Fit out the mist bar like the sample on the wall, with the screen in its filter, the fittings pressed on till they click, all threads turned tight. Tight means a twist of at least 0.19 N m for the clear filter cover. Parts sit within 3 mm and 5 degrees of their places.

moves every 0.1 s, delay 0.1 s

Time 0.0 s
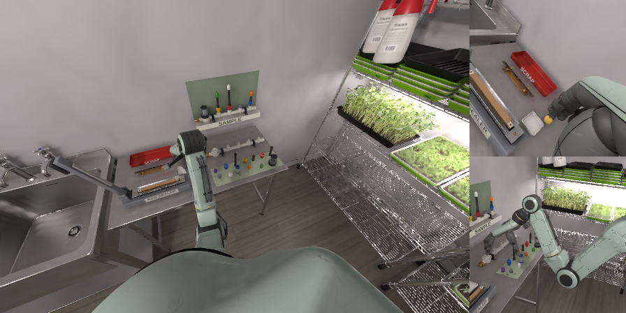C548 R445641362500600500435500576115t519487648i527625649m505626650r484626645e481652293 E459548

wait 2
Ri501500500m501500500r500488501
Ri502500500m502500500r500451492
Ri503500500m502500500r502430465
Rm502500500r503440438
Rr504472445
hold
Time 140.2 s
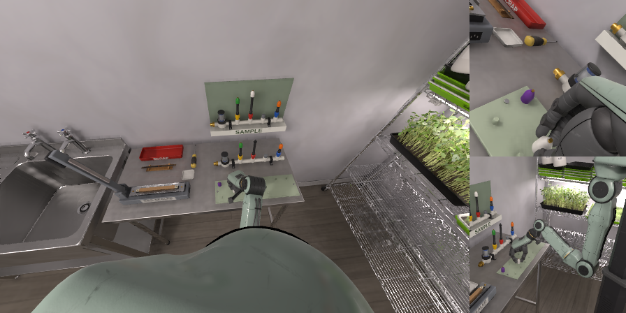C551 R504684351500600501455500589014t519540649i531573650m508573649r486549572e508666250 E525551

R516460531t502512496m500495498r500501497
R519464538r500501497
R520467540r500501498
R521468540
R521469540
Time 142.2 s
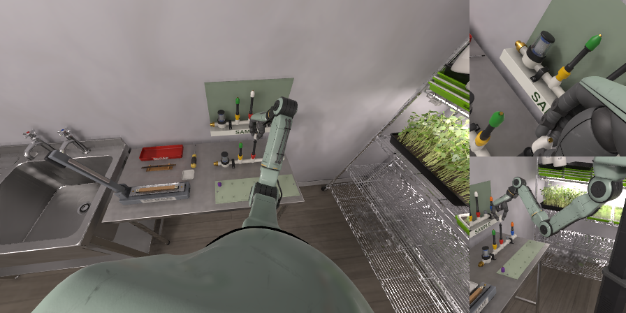C551 R532643404500600500455500589012t519541648i531572650m508572649r486551568e529636313 E525551

R499510499i496479492m499483492r500501499
R500509500
R501509500t505536483
R502511500t505537483
R501514500
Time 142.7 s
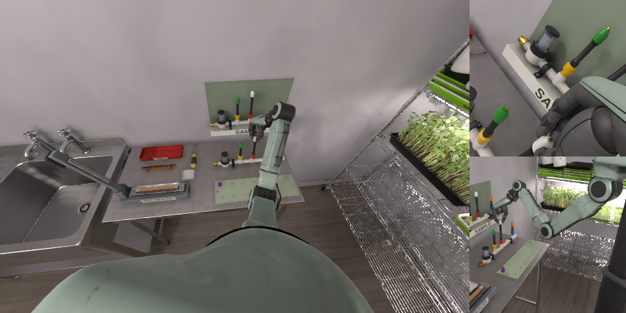C551 R532648404500600501455499589011t519542648i530572650m508572649r486552568e528638311 E525551

R501516500
R501519500
R500519500
R500517500
hold
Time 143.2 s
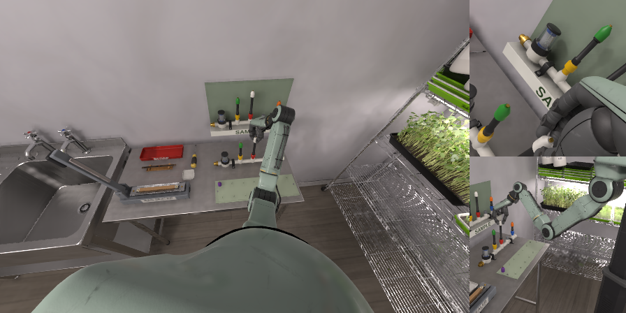C551 R532649405500600502455498589011t519542648i530572650m508571649r486552568e528640311 E525551

hold
R501510501
R501504501
R500500501
R500498500
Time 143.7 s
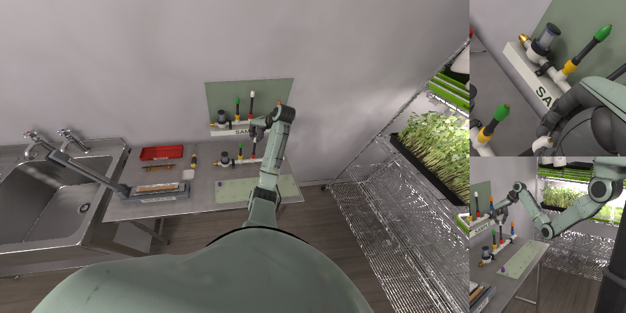C551 R532649404500600501455499589011t519542648i530572650m508571649r486552568e528639310 E525551

R500498499
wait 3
Rt502520493i499490496m499491496
Rt500501500i500499500m500499500
Rt500499500i500501500m500501500
hold
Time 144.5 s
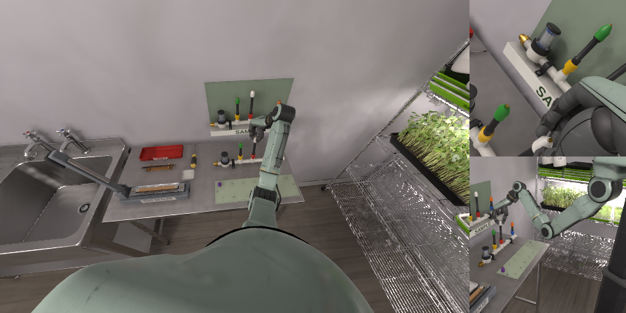C551 R532649404500600500455500589014t520540649i531573650m508572650r486552568e528639310 E525551

Rt500500499i499501499m500501499
Ri499501500
Rt500496500i499505500m500505500r500500501
Rt500491500i500508500m500510500r500498505
Rt500488500i501511499m500512500r500499506
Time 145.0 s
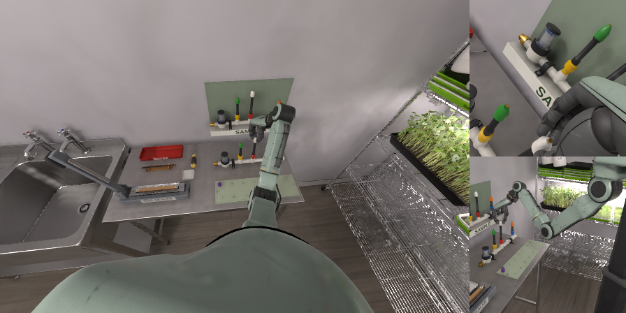C551 R532648404500600500455500589018t519538648i530576650m508575649r486552568e528639311 E525551

Rt500491500i501507499m500508500r500499506
Ri501503500r500499506
Rm500500501r500498505
R500492499502500500500r500498504
R500477496506500501500
